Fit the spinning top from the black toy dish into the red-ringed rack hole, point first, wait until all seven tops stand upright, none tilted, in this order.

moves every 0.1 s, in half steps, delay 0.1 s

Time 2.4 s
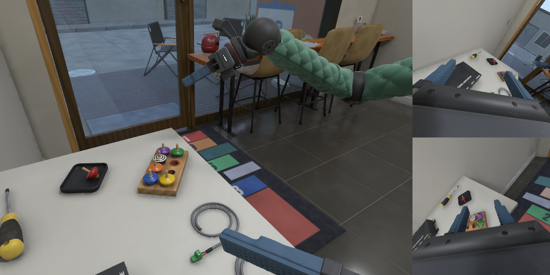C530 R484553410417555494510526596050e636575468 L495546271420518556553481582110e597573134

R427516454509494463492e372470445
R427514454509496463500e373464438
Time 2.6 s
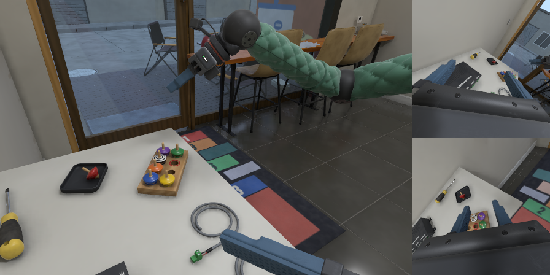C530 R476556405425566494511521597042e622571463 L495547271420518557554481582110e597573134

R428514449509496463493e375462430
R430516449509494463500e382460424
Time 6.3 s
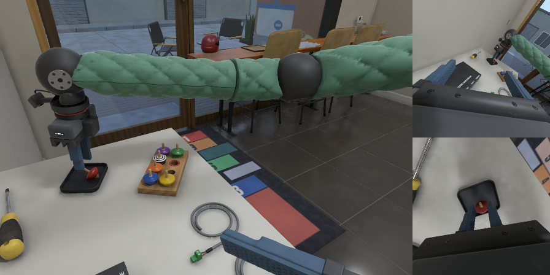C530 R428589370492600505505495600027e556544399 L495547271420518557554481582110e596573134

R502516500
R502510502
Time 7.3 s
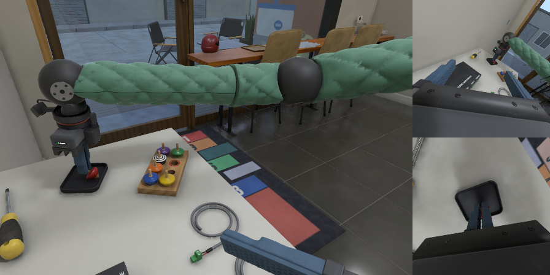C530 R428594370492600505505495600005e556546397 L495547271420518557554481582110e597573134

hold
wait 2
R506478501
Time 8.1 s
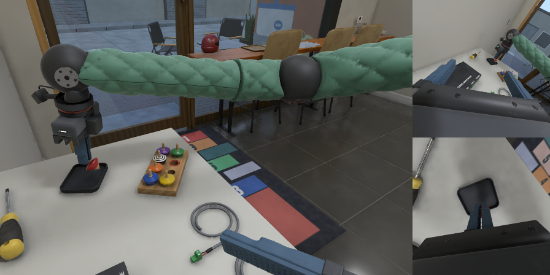C530 R430585371486599507509494599005e558546402 L495547271420518557554481582110e596573134

R556456503506516531500
R560468504507518533500
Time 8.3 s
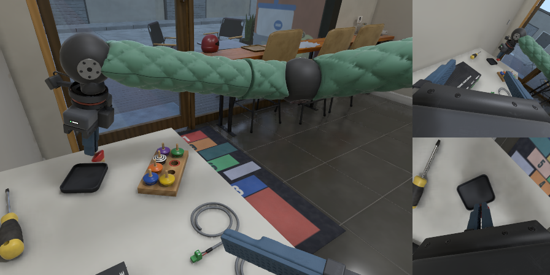C530 R436580371475596511515493599005e563550412 L495546271420518557554481582110e597573134

R562476504507518533500
R562484504507516533500
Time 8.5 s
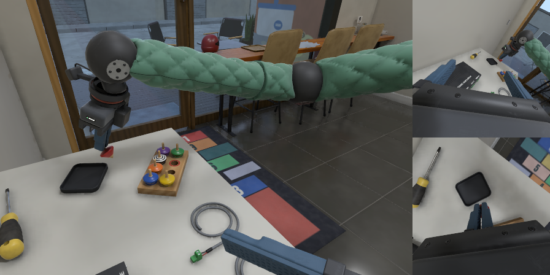C530 R442577371464592515522492597005e569554420 L495546271420518557554481582110e597573134

R562488504507516533500
R562490504506516531500
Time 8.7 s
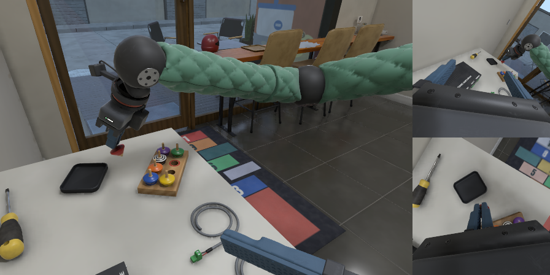C530 R448575371454586520529493596005e575559427 L495547271420518557554481582110e597573134

R564492503506516531500
R566494505508516531500
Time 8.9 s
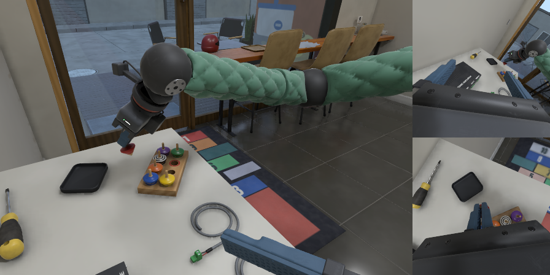C530 R455575371445580525535494593005e580562432 L495546271420518557554481582110e597573134

R567494507508516531500
R564496505506514529500
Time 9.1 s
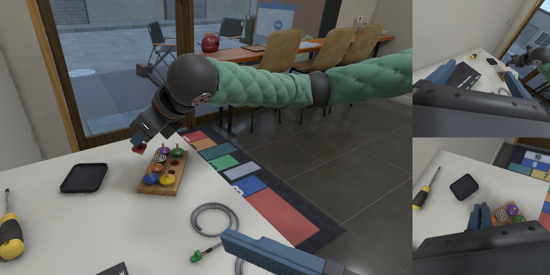C530 R462574372438572531541496591005e586566436 L495546271420518557554481582110e597573134

R556498503505512524500
R544498503505508515500
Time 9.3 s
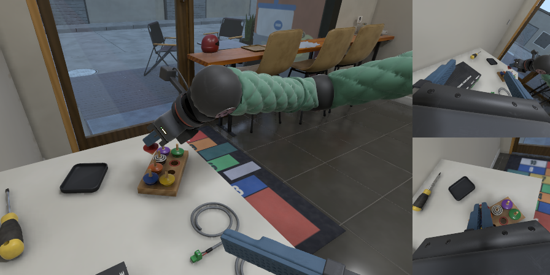C530 R469574372433565536546499589005e591569440 L495546271420518557554481582110e597573134

R533500501502506510500
R519500504
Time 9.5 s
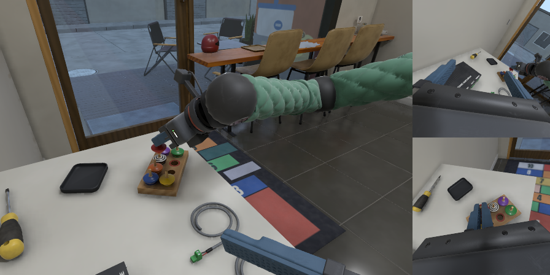C530 R473574372430561538548500588005e593571441 L495546271420518557554481582110e597573134

R511500504
R507498503
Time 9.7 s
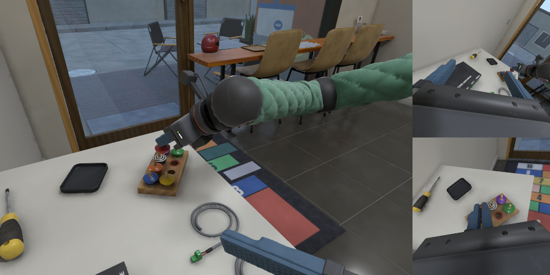C530 R474574372430560539549501587005e595572442 L495547271420518557554481582110e597573134

hold
hold
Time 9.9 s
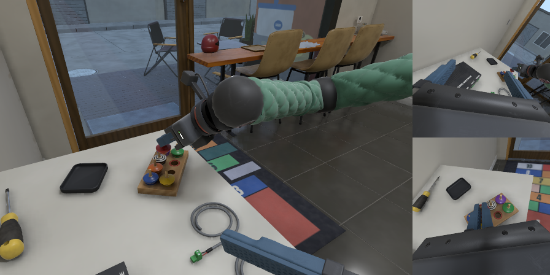C530 R475574373430560539549500587005e595572442 L495547271420518557554481582110e597573134

hold
hold
hold
R502498500
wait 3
R510496516502500500500
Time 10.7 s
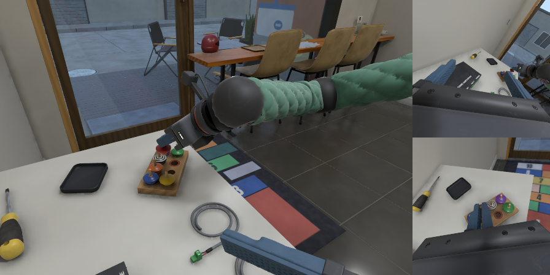C530 R475575372430560539549500587005e595572442 L495547271420518557554481582110e597573134

R517498531
R520508537
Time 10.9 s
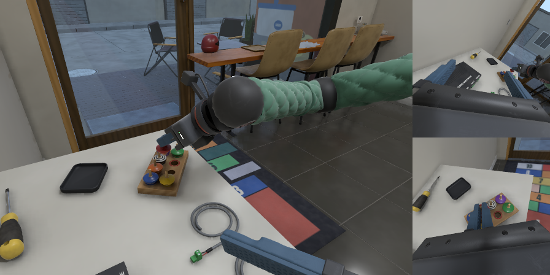C530 R475575373430560539549500587005e596571443 L495547271420518557554481582110e597573134

R519518533
R513526526
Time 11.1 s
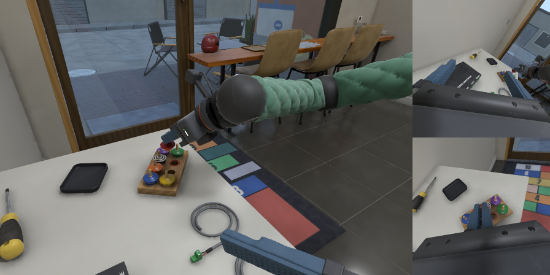C530 R477575377430560539549500587005e599571446 L495546271420518557554481582110e597573134

R508530517
R506532507
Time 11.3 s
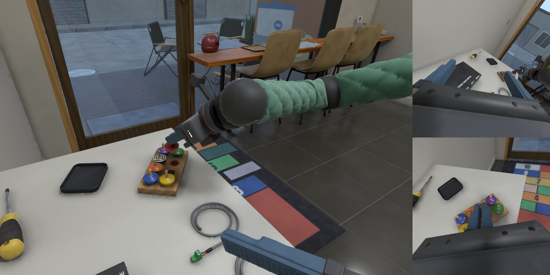C530 R478578380430560539549500587005e602572448 L495546271420518557554481582110e597573134

R505530503
R502526502
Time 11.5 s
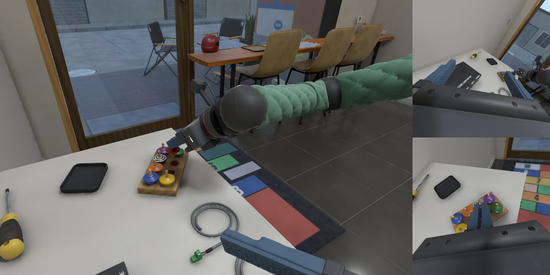C530 R479582381430560540549499587005e603573448 L495547271420518557554481582110e597573134

R502522502
R502518502
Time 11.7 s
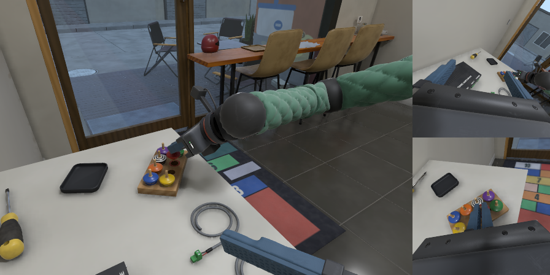C530 R479585381430560540549499587005e604575448 L495547271420518557554481582110e597573134

R502516502
R502512502
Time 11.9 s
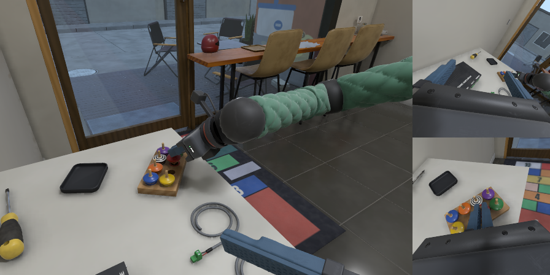C530 R479588381430560540549500587005e605575448 L495547271420518557554481582110e597573134

R502508502
hold
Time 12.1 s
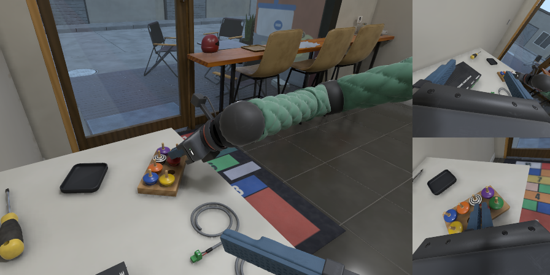C530 R479589381430560540549499587005e605576448 L495547271420518557554481582110e597573134

R502504500
hold
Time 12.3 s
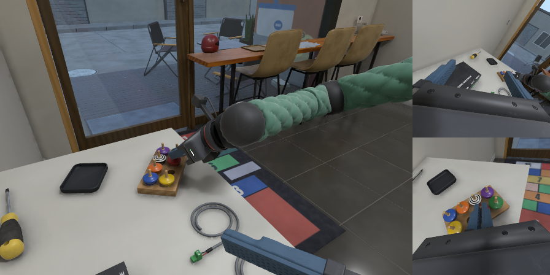C530 R479589381430559540549500587005e605576448 L495546271420518557554481582110e597573134

hold
R502504500500500500517
hold
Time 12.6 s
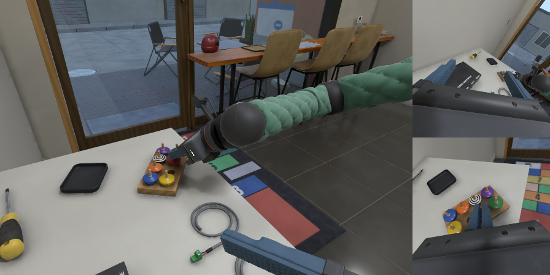C530 R479589381430559540549499587005e605576448 L495547271420518557554481582110e597573134

hold
hold
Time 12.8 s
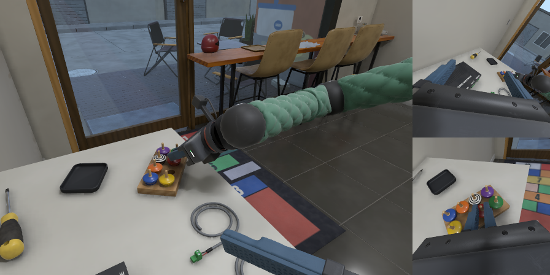C530 R479590381430559540549499587021e605576448 L495547271420518557554481582110e597573134

hold
hold
R508490498
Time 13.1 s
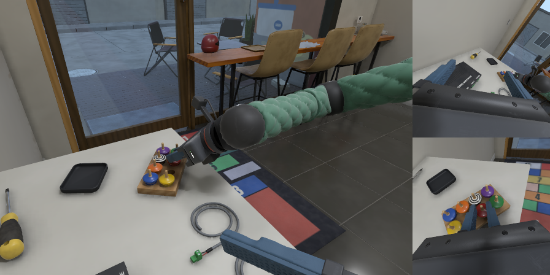C530 R479590381430559540549499587022e605576448 L495547271420518557554481582110e597573134

R515476495
R524460489
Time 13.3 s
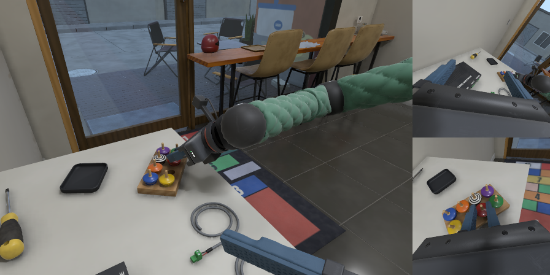C530 R480589381430559540549499587022e605576448 L495547271420518557554481582110e597573134

R533450483
R539442480500500500513
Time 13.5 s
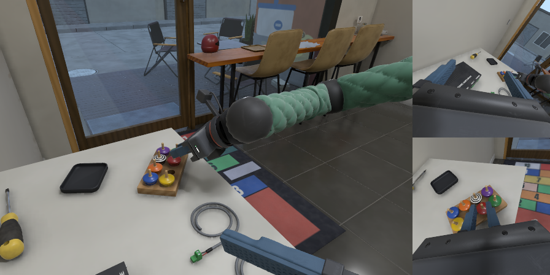C530 R482585379430559540549499587022e605575449 L495547271420518557554481582110e597573134

R541440479
R537442482500500500522
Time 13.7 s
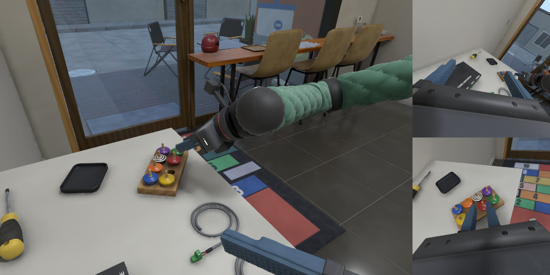C530 R487579377430559540549499587022e604574449 L495546271420518557554481582110e597573134

R533450483
R530458486500500498506
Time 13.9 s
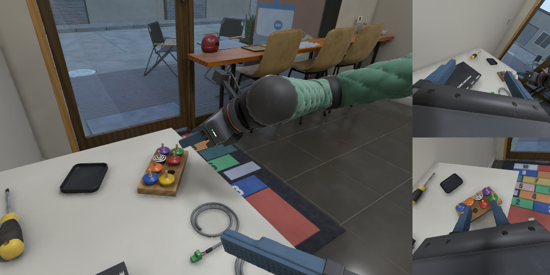C530 R490573375430559540549499587044e604572449 L495547271420518557554481582110e597573134

R524464489e490500492
R517474492
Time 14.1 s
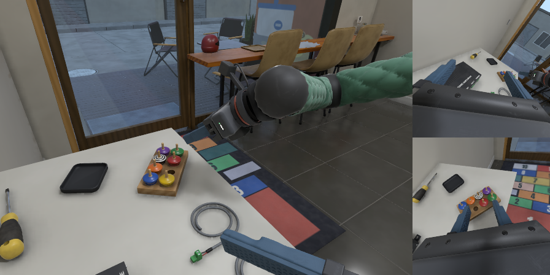C530 R493569373430560540549499587050e603571450 L495547271420518557554481582110e597573134

R510488498
hold
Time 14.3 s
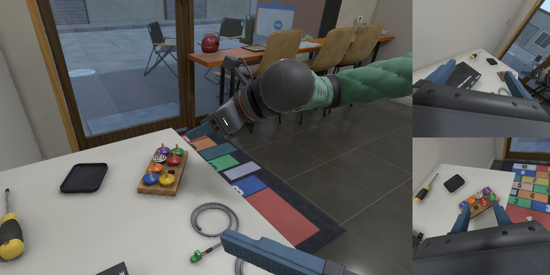C530 R494567372430560540549499587050e602571449 L495547271420518557554481582110e597573134

hold
hold
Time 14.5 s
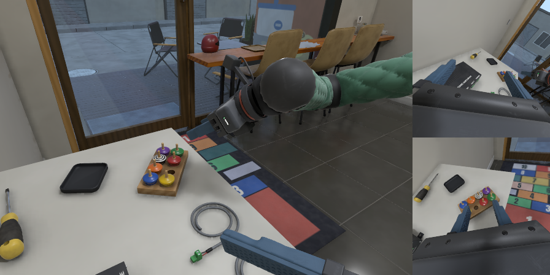C530 R494567372431560540549499587050e602571449 L495547271420518557554481582110e597573134

hold
hold
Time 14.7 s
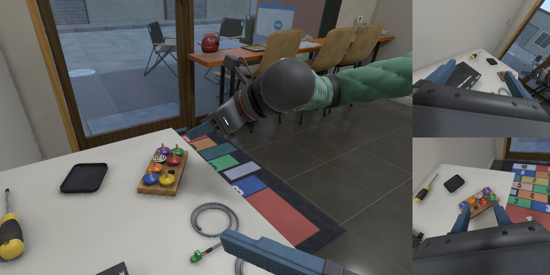C530 R494567372431560540549499587050e602571449 L495547271420518557554481582110e597573134

hold
hold
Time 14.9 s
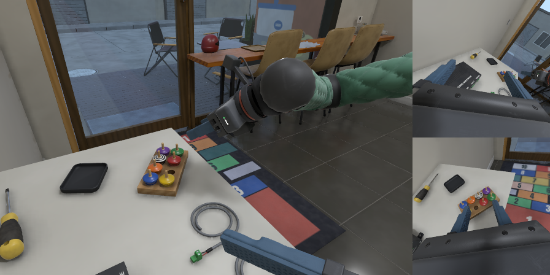C530 R494567372431560540549499587050e602571449 L495547271420518557554481582110e597573134

hold
hold
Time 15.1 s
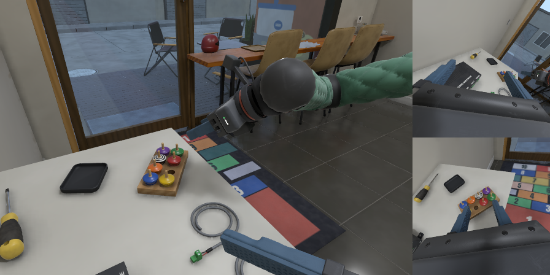C530 R494567372431560540549499587050e602571449 L495547271420518557554481582110e597573134

hold
hold
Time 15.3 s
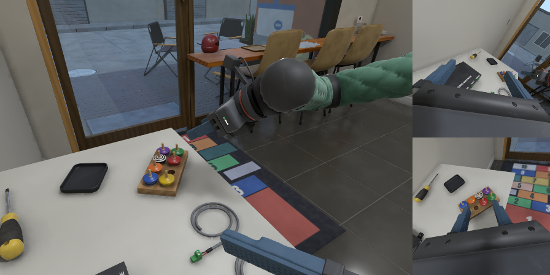C530 R494567372431560540549499587050e602571449 L495547271420518557554481582110e597573134

hold
hold
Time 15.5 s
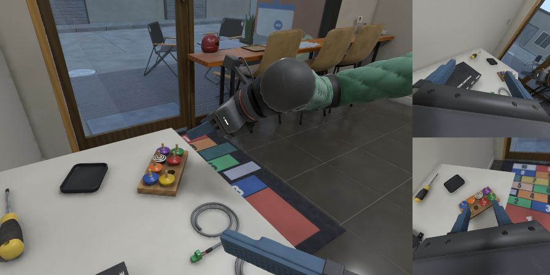C530 R494567372431560540549499587050e602571449 L495547271420518557554481582110e597573134

hold
hold
